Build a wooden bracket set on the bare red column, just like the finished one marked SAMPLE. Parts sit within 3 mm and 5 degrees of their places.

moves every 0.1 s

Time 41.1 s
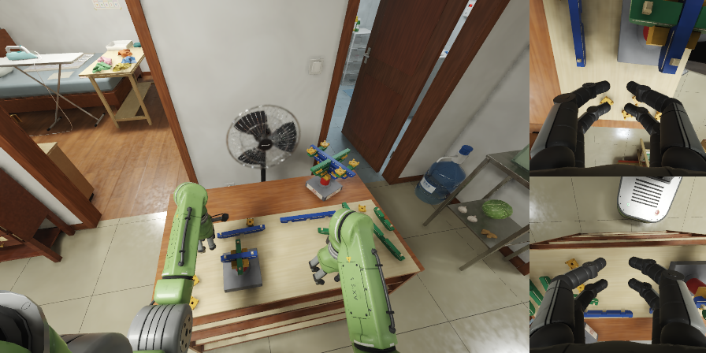C544 R550666314500600500401500483031t518477646i518524647m482524647r482476647e552622240 L449680348501600499524499403022t518520646i518482645m482482645r482518645e453626271 E505545

L460534503501496501500
L461532502501496501500
L465528501
L471523500501498501500
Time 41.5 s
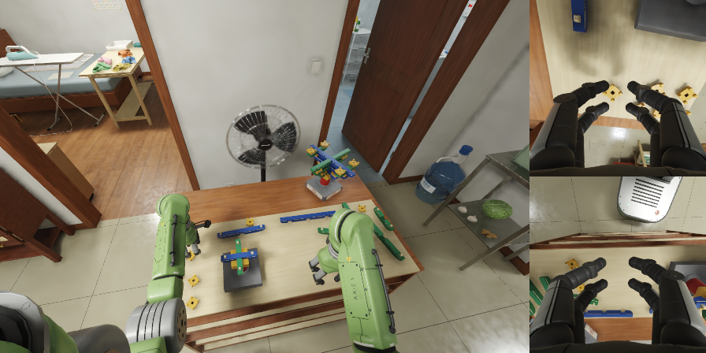C544 R550666314500600500401500483031t518477646i518524647m482524647r482476647e552622240 L434692349501600499529499404025t518521647i518480646m482479646r482520646e448630274 E505545

L480517500
L488512500
Re500499501 L495506499e499507499
hold
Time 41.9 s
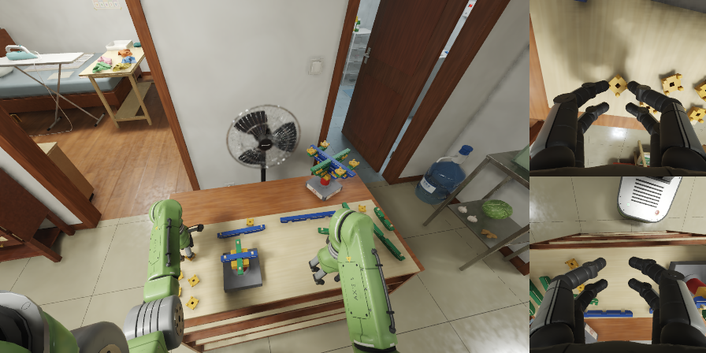C544 R550665314500600499401500483031t518477646i518524647m482524647r482476647e552621240 L426699349500600499530499405025t518521647i518480646m482479646r482520646e446632275 E505545

hold
L501499499
L501501499
L501507499
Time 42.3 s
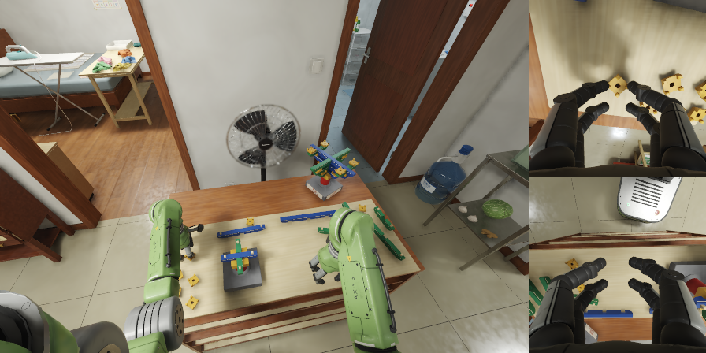C544 R550665314500600499401500483031t518477646i518524647m482524647r482476647e552621240 L426698349500600500530500405025t518521647i518480646m482479646r482520646e446633275 E505545

L502513500500501501500
L502518499
L501519499
L501516499501500500500
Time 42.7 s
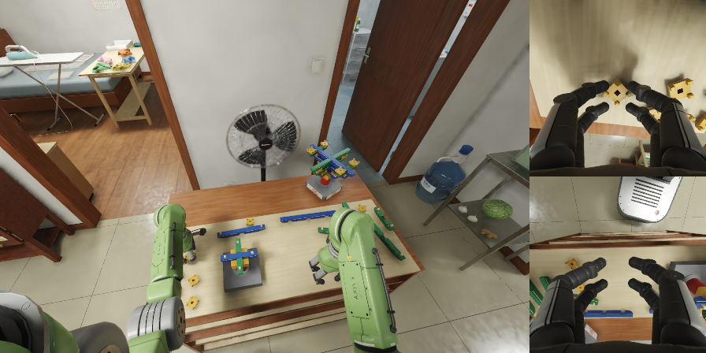C544 R550665314500600499401500483031t518477646i518524647m482524647r482476647e552621240 L427706349499600499530499404025t518521647i518480646m482479646r482520646e447634276 E505545

L500510499
L500505498
hold
L501499499
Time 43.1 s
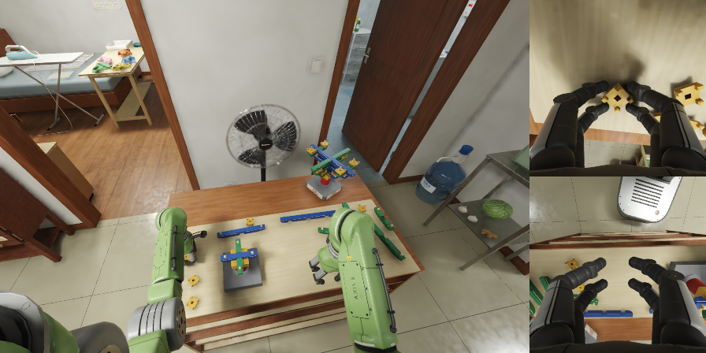C544 R550665314500600499401500483031t518477646i518524647m482524647r482476647e552621240 L427709349499600500529500404025t518521647i518480646m482479646r482520646e447635275 E505545

Lt500497500i500502500m500502500r500498500
Lt500494500i500504500m500505500r500496500
Lr500495500
Lt500494500i500504500m500505500r500495500
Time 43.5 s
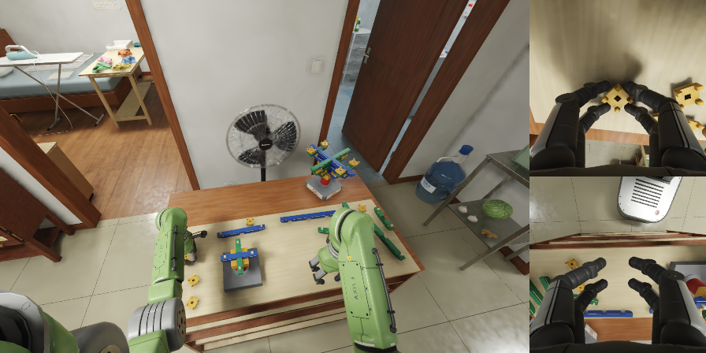C544 R550665314500600499401500483031t518477646i518524647m482524647r482476647e552621240 L427709349499600500529500404019t518517647i518482646m482482647r482518646e447635275 E505545

Lt500494500i500504500m500505500r500495500
Lt500494500i500504500m500505500r500495500
Lt500499500i500504500m500501500r500495500
Lt500498499i500502499m500503499r500497499
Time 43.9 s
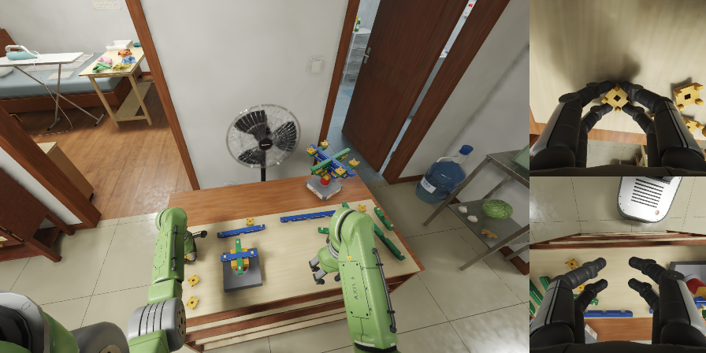C544 R550665314500600499401500483031t518477646i518524647m482524647r482476647e552621240 L427709349499600500529500404010t519512647i518485647m482485647r482514647e447635275 E505545

Lt500494497i500507497m500508496r500493497
Lt500491496i500509496m500512495r500491496
Lt500492497
Li500509497m500509497
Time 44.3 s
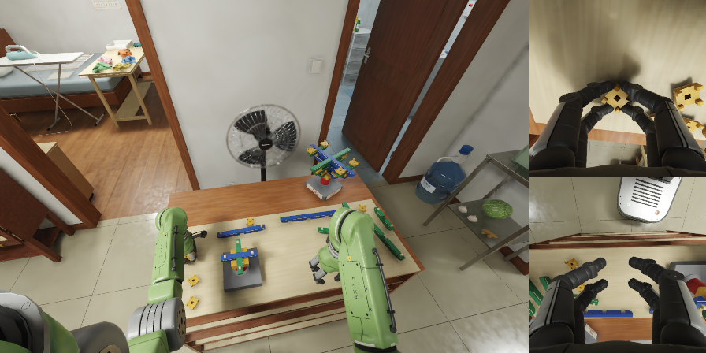C544 R550665314500600499401500483031t518477646i518524647m482524647r482476647e552621240 L427709349499600500529500404008t519510646i518486646m482488646r482512646e447635275 E505545

hold
Lt499494497
hold
L500498499
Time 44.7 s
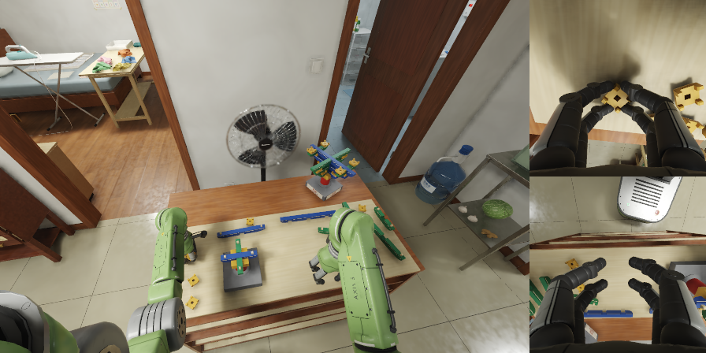C544 R550665314500600499401500483031t518477646i518524647m482524647r482476647e552621240 L427709349499600500529500404008t519510646i518487646m482487646r482512646e447635275 E505545

L500493499
L500487499
L501482499
L503479498
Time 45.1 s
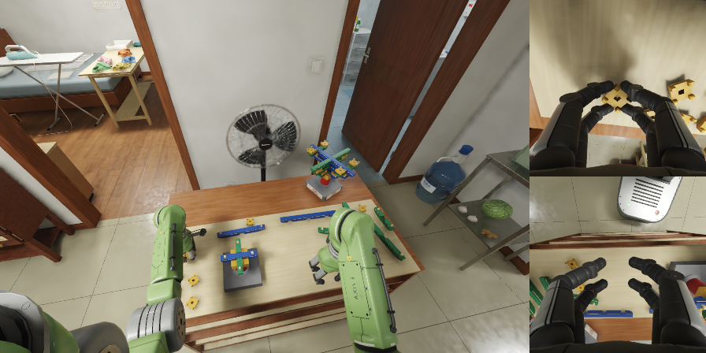C544 R550665314500600499401500483031t518477646i518524647m482524647r482476647e552621240 L427705349499600500529500404008t519510646i518487646m482487646r482512646e447634275 E505545

L511479495500497500500
L521478493500493500500
L530474494500489500500
L536469497499486500500
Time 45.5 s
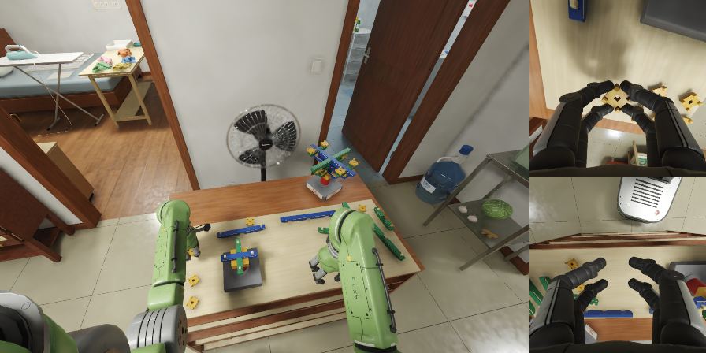C544 R550665314500600499401500483031t518477646i518524647m482524647r482476647e552621240 L435694347499600501538501408008t519510646i518487646m482487646r482512646e450632271 E505545

L538466500499484499500
L538464502500484499500
L538464500500484499500
L537466495499484499500
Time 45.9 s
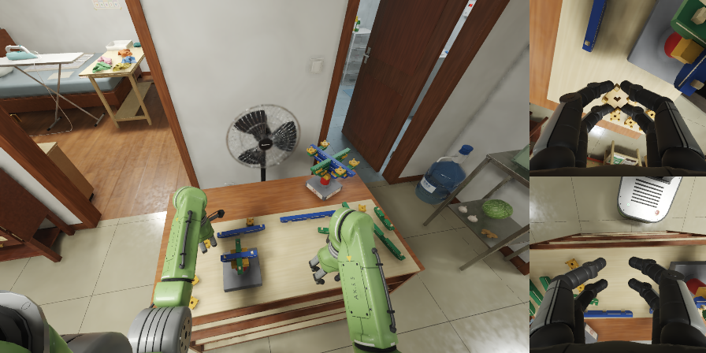C544 R550665314500600499401500483031t518477646i518524647m482524647r482476647e552621240 L451679348499600501559501419008t519510646i518487646m482487646r482512646e453625270 E505545

L535471486499484499500e507486492
L533478477499486499500e506492484
L527487473499489499500
L520494474499492500500
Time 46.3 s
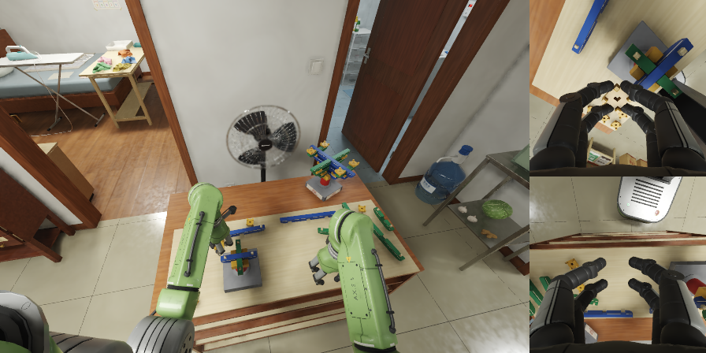C544 R550666314500600499401500483031t518477646i518524647m482524647r482476647e552622240 L465671339499600501574501433008t519510646i518487646m482487646r482512646e456622264 E505545

L513499480499495500500
L508502486
L503502493
hold
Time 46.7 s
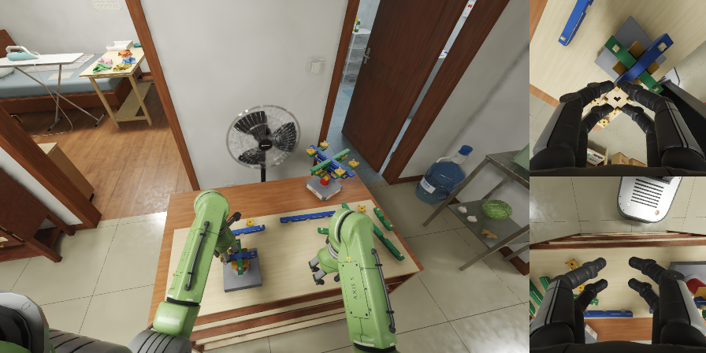C544 R550666315500600499401500483031t518477646i518524647m482524647r482476647e552622240 L468671334499600500577501436008t519510646i518487646m482487646r482512646e456621259 E505545

L500500499
hold
L500500499
L500502499500501499500i501509496m501508497r501491496
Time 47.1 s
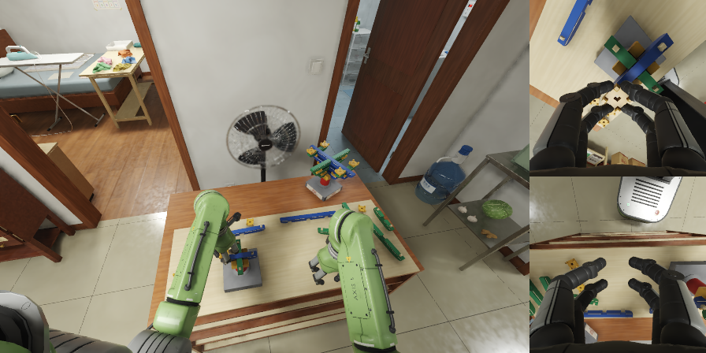C544 R550666314500600499401500483031t518477646i518524647m482524647r482476647e552622240 L468671333499600500577500436008t519510646i518487646m482487646r482512646e456621259 E505545

L500505499
L500509499501501500500
L500512499
L500510499
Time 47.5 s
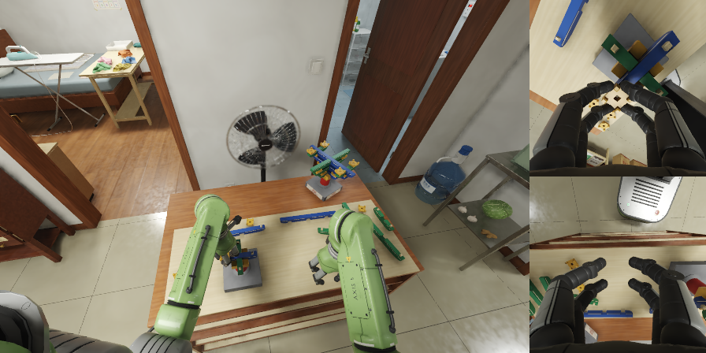C544 R550666315500600499401500483031t518477646i518524647m482524647r482476647e552622240 L469675333500600500576500435007t519510646i518487646m482487646r482512646e455623258 E505545

L501505499
L500501498500497500500
L500500498500495500500t499494498i501509497m501508497r501492497
L500500499
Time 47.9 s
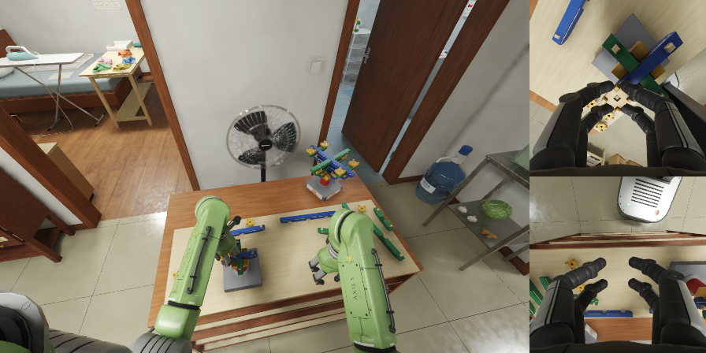C544 R550666315500600499401500483031t518477646i518524647m482524647r482476647e552622240 L469676333500600500579500438007t519510646i518487646m482487646r482512646e455623258 E505545

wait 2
Rt500501500i500498500m500498500r500502500 Lt500497499i501505499m501504499r501496499
Rt500505499i500493498m500492498r500508498 Lt500500499i500501500m500501500r500499500
Rt500502500i500498500m500497500r500503500 Lt500501500i500499500m500499500r500501500
Rt500504499i500494498m500494498r500506498 Lt500502500i500498500m500498500r500502500
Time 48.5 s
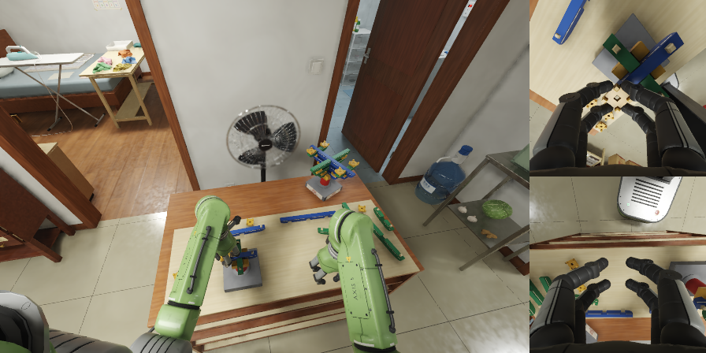C544 R550666315500600499401500483024t518480646i518519646m482519646r482481646e552622240 L469676334500600500579500438010t519512646i518486646m482486646r482513646e456623258 E505545

Rt500500501i500501501m500502501r500498501 Lt500502500i500498500m500498500r500502500
Lt500503500i500497500m500497500r500503500
Lt499509500i500493500m500493500r500507500
Rr500499500 Lt499511501m500492500
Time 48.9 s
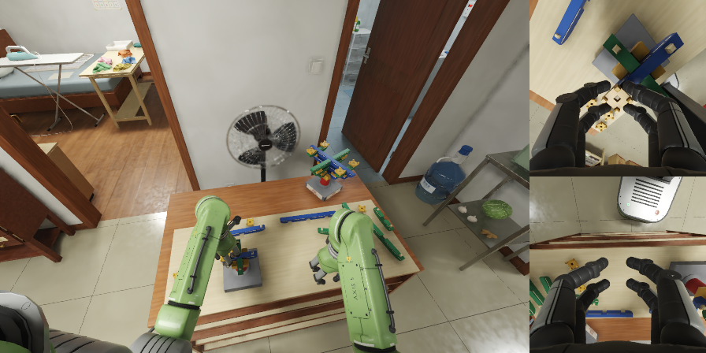C544 R550666315500600499401500483024t518480647i518520647m482521647r482479647e552622240 L469676333500600500579500438019t519516646i518481646m482481646r482518646e455623258 E505545

Lt499511501i500497500m500495500r500504500
Lm500499500
R499501502 L500496499t500508500i500498500m500498500r500503500
R499505508 L500490499t500507500
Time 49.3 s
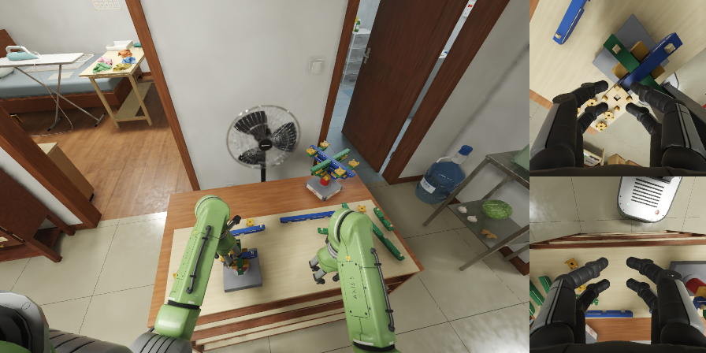C544 R550667316500600499401500483024t518480647i518520647m482521647r482479646e552622241 L469675334500600500579500438032t518527647i518478646m482477647r482521646e455623258 E505545

R498510517500503500500 L500484500t500501500r500503500
R498516526500507500500e499505513 L499480502t500497500e501497505
R502522532501510500500e499501512 L495482510t500495500e501499513
R507527535501513500500 L489485522
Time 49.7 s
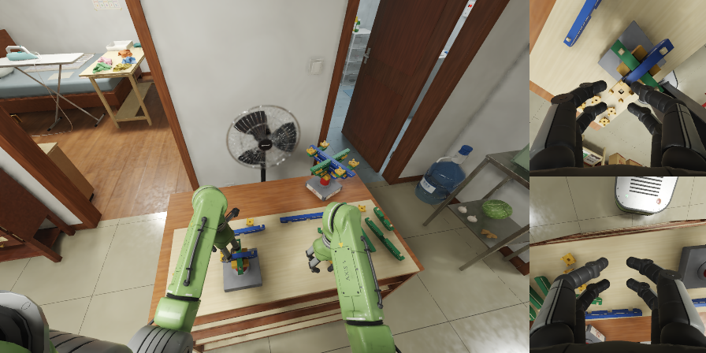C544 R550675327500600499400500494024t518480647i518520647m482521647r482479646e552623250 L467667337500600500579500438032t518525646i518477646m482476647r482524646e456621261 E505545

R515530534500514500500 L480489529
R524531529501514500500 L471492529
R530530522502513500500 L461494520
R533528516502513500500 L453495507
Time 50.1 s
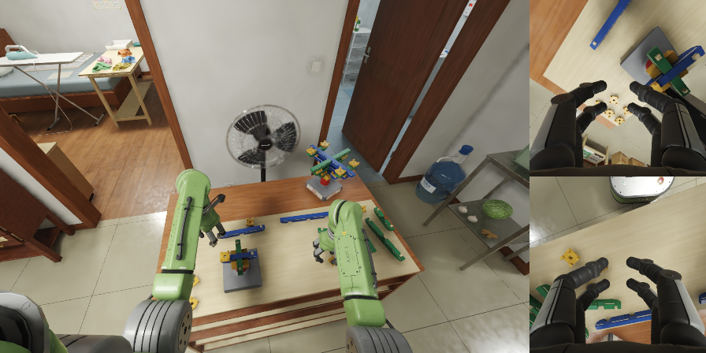C544 R561688338500600499401500514024t518480647i518520647m482521647r482479646e554627261 L453664347500600499579499438031t518524646i518477646m482476647r482524646e454619271 E505545

R531525512502511500500 L449496494
R526521509502508500500 L449497484
R519517506501505499500 L450497479
R512513504 L451497476
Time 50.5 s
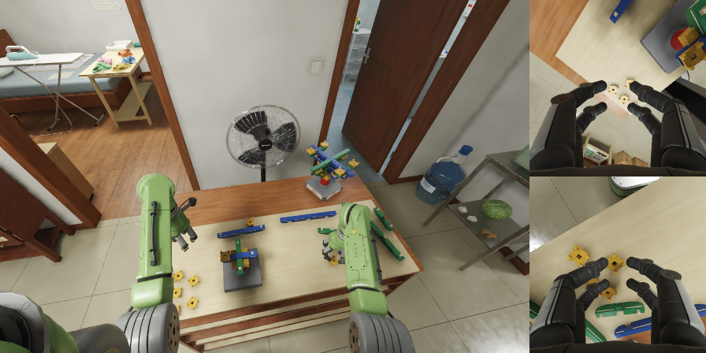C544 R571697343500600499403500525024t518480647i518520647m482521647r482479646e557630267 L431663341501600500579500438031t518524646i518477646m482476647r482524646e449619269 E505545

R506509502501501500500 L452497474
L452497473e492504491
L453495473e491504494
L453494472e490502496
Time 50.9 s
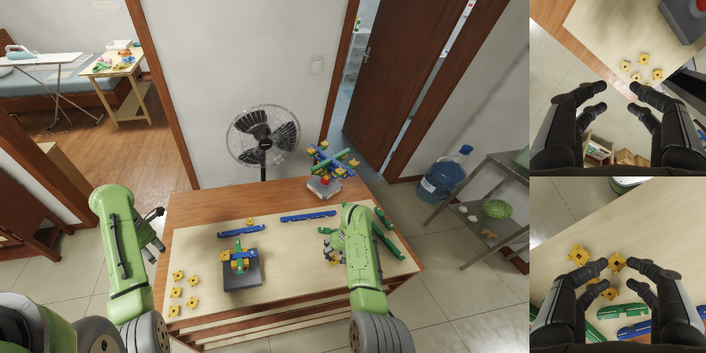C544 R572698343499600500403499525024t518480647i518520647m482521647r482479646e558630268 L413661331501600501579500438031t518524646i518477646m482476647r482524646e446619264 E505545

L454494472
L454494473
L458494476
L464495480
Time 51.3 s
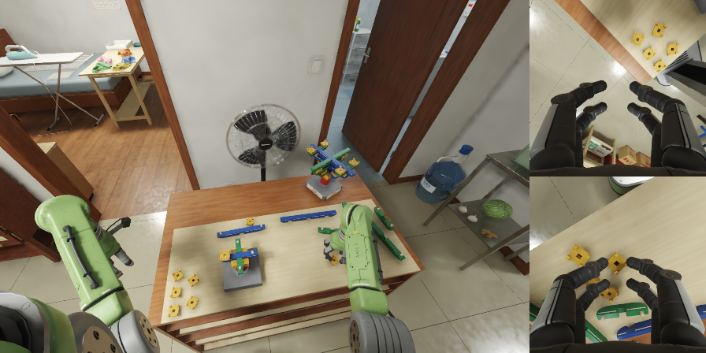C544 R572698344499600500403499525024t518480647i518520647m482521647r482479646e558630268 L392658319501600500579500438031t518524646i518477646m482476647r482524646e441618264 E505545

L472497485
L481499490
R501500499 L490500494
L497500497
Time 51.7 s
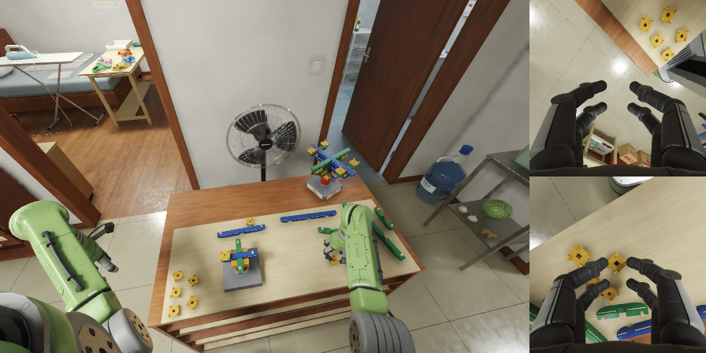C544 R572698343499600500403499525024t518480647i518520647m482521647r482479646e558630268 L384658316500600500579500438031t518524646i518477646m482476647r482524646e437618264 E505545

L500499499
hold
hold
R501507499
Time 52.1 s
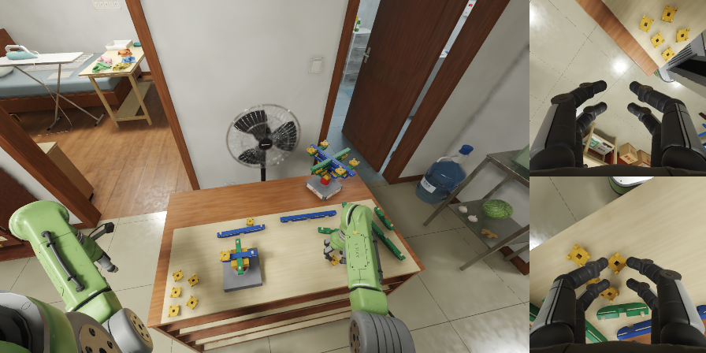C544 R572698344499600500403499525024t518480647i518520647m482521647r482479646e558630268 L384658316500600500579500438031t518524646i518477646m482476647r482524646e437618264 E505545

R501514499
R501518499
R501519500
R501516499500500499500
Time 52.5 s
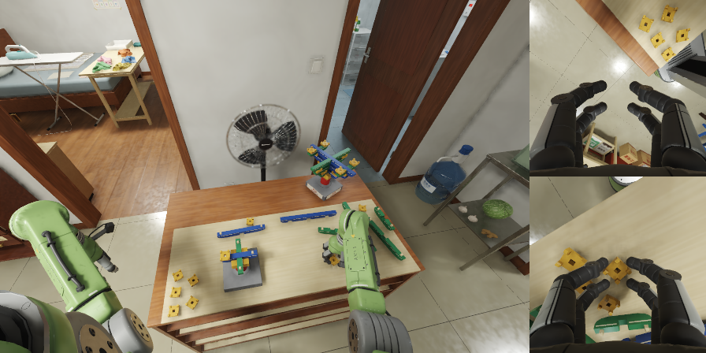C544 R572706343500600500403500525024t518480647i518520647m482521647r482479646e558632269 L384658316500600500579500438031t518524646i518477646m482476647r482524646e437618264 E505545

R501510499
R500505499
hold
hold
Rt500504500i500497500m500497500r500502500
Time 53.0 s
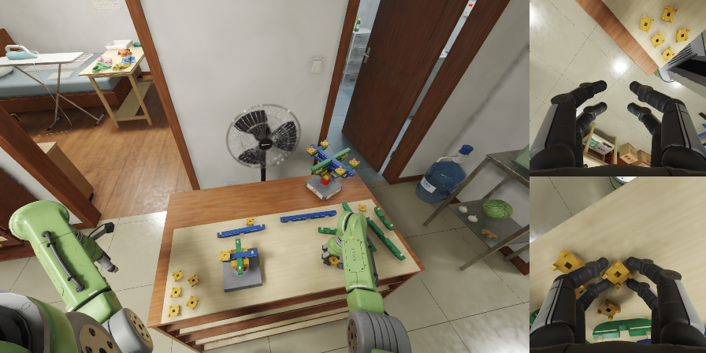C544 R572708344500600500403500525024t518480647i518520647m482521647r482479646e558633269 L384658316500600500579500438031t518524646i518477646m482476647r482524646e437618264 E505545

Rt500506500i500495500m500494500r500505500
Rt500506500
Rt500506500i500495500m500494500r500505500
Rt500506500i500495500m500494500r500505500
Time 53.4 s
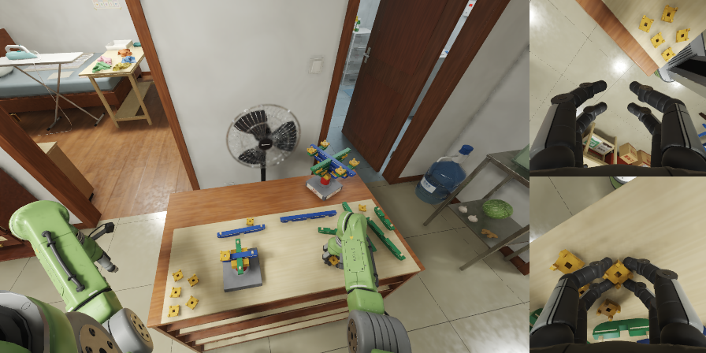C544 R572708344500600500403500525013t518486647i518516647m482515647r482484646e558633269 L384658316500600500579500438031t518524646i518477646m482476647r482524646e437618264 E505545

Rt500506500i500495500m500494500r500505500
Rt500500499i500499500m500499499r500502500
Rt500505498i500494498m500493497r500505498
Rt500508496i500489495m500488495r500510496
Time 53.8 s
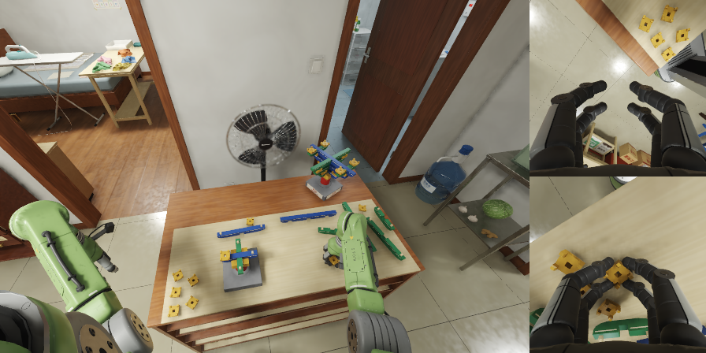C544 R572708344500600500403500525010t519488647i518514647m482514647r482486647e558633269 L384658316500600500579500438031t518524646i518477646m482476647r482524646e437618264 E505545

Rm500488495
Rt500506498i500492497m500491497r500508497
Rt499505498
Rt499504498i500495498m500493497r500507497
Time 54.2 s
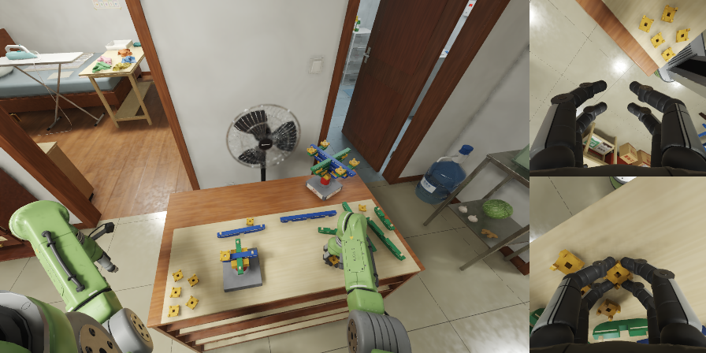C544 R572708344500600500403500525006t519490647i518512646m482513647r482486647e558633269 L384658316500600500579500438031t518524646i518477646m482476647r482524646e437618264 E505545

hold
hold
R501492499
R501485499
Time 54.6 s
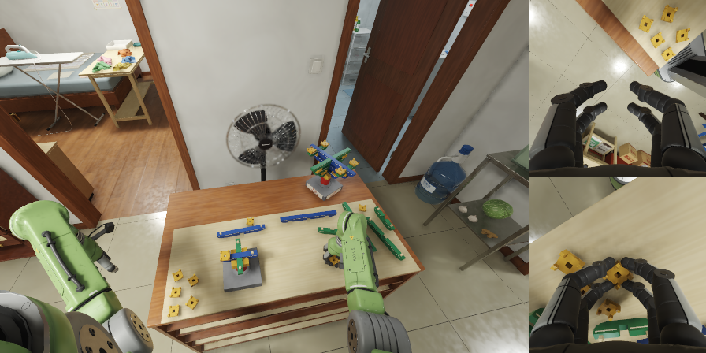C544 R572707343500600500403500525007t519489646i518512646m482513647r482487646e558633268 L384658316500600500579500438031t518524646i518477646m482476647r482524646e437618264 E505545

R499482499
R495481498
R483483496500501500500
R471485495500503500500
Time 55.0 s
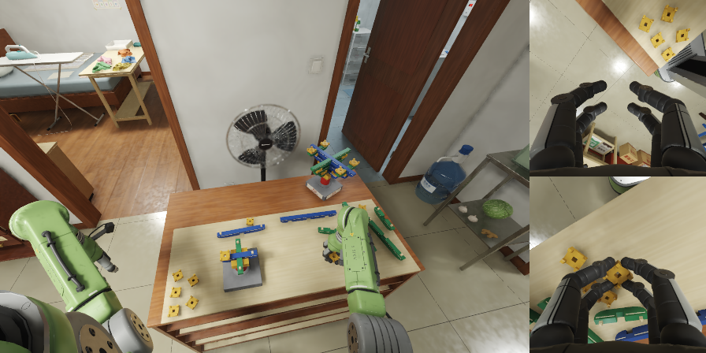C544 R569699343500600500403500526007t519489646i518512646m482513647r482487646e556631267 L384658316500600500579500438031t518524646i518477646m482476647r482524646e437618264 E505545

R460485494500504501500t499505498i500493498m500491497r500508497
R454482494500505501500t499506497i500492497m500490496r500509496
R452479494500505500500m501489496r501510496
R453476495500505500500
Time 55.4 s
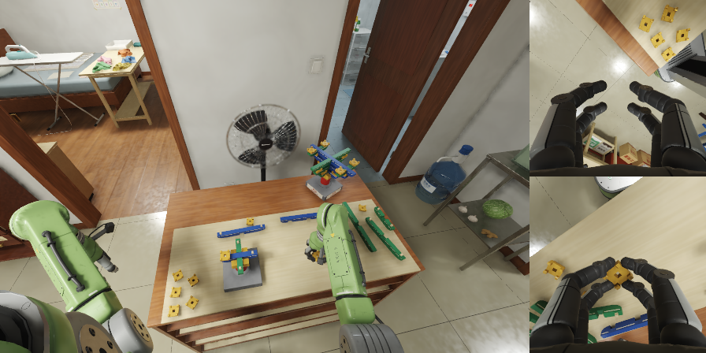C544 R550692341501600501405501532006t519490646i518512646m482513647r482487646e552631263 L384658316500600500579500438031t518524646i518477646m482476647r482524646e437618264 E505545

R454473495499505501500t499506498
R455472495499505501500
R455473493500506501500e489489503
R455474490500506501500
